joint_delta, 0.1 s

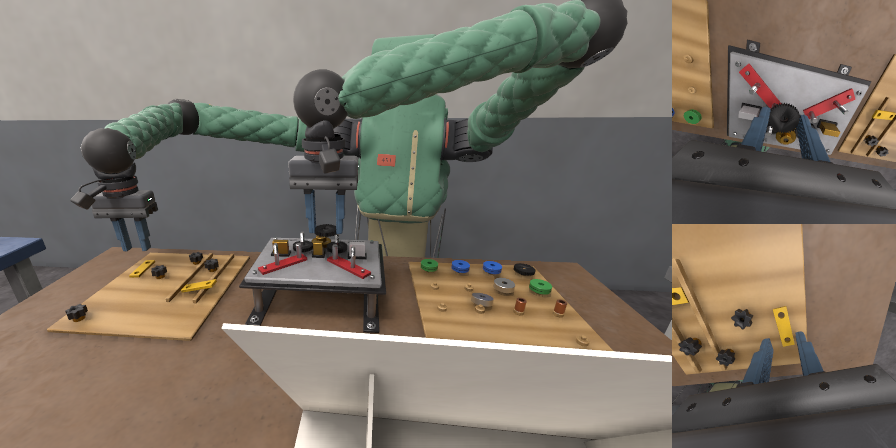R joints 116 66 -118 94 100 -86 11, 780 -546 65, 0 0 -100, 24 -97 0, 32. L joints 121 13 -116 88 -59 76 72, 793 -98 156, 0 0 -100, 14 -99 0, 38. Torso joints 533. Camera 1300 44 376, -90 -22 -38, -23 97 -1

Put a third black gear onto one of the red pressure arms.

R500500500500500500501500 L494455504470510494514490
